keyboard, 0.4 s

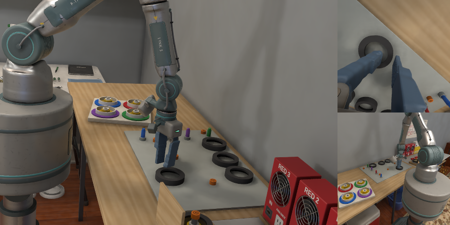R 45 624 1291, 0 100 0, -64 0 77, 29. Base. Camera 676, 4 33 94, 99 -11 0

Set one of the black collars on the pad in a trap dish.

> d1 f21
